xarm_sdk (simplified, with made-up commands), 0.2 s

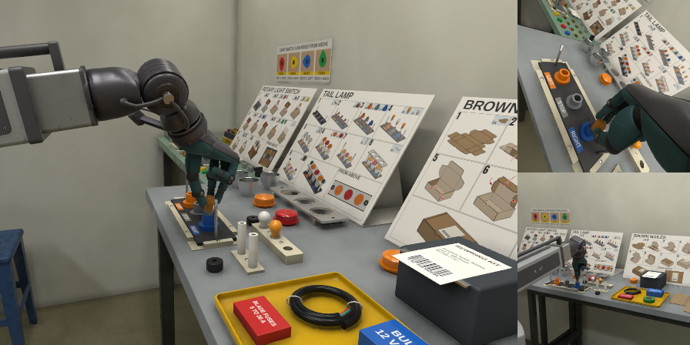R 615 235 71, 1 0 -100, 68 73 1, 14, tips 14 31 121, 24 60 122, 6 61 123, -8 29 65, -17 31 57. Base. Camera 638 -459 282, 10 97 -23, 100 -9 3
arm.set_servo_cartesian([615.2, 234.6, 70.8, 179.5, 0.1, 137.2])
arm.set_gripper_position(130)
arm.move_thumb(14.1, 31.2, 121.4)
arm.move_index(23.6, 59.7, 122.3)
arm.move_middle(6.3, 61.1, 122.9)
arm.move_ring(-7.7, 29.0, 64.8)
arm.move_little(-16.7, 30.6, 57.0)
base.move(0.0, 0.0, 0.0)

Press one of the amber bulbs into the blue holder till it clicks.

arm.set_servo_cartesian([614.8, 234.1, 65.8, 179.5, 0.1, 137.2])
arm.set_gripper_position(4)
arm.move_thumb(16.2, 56.1, 111.4)
arm.move_index(21.6, 48.8, 118.8)
arm.move_middle(5.4, 46.9, 116.5)
arm.move_ring(-8.0, 29.2, 63.3)
arm.move_little(-16.4, 30.6, 58.0)
base.move(-0.2, 0.1, 0.0)
